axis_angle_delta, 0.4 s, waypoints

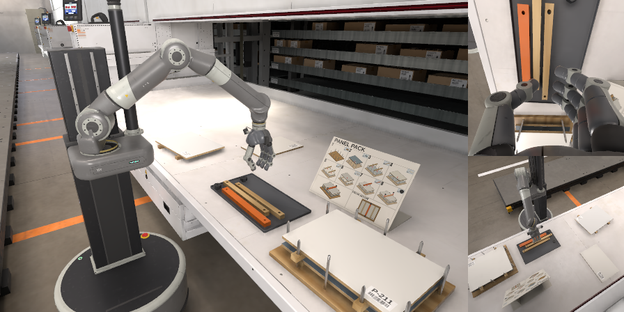R 248 615 750, 0 0 -100, -2 100 0, 27, tips 0 -26 176, 30 25 178, 0 24 178, -30 24 178. Base. Camera 1275 -149 1342, -78 48 -39, 53 85 -1

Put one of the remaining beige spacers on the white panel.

position: -0.1 0.7 -15.2; rotation: 1.00 -0.02 0.00 8.1; gripper: 2.7; thumb: 0.0 -0.1 0.1; index: 0.0 0.0 0.0; middle: 0.0 0.0 0.1; ring: 0.0 0.0 0.1
base: 0.0 0.0 0.0
